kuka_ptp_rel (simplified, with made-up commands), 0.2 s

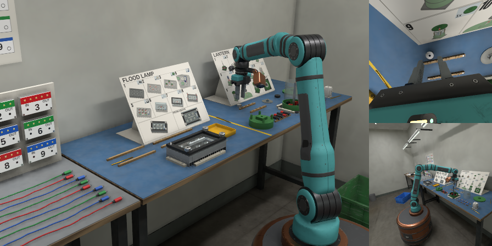R joints 29 14 94 0 73 154, 693 -352 61, 0 0 -100, -5 -100 0, 35. Base. Camera -512 1446 730, 62 -70 -36, -75 -66 1

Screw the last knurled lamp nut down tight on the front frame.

PTP_REL {A1 -0.11, A2 0.12, A3 0.32, A4 0.00, A5 -0.43, A6 0.11}
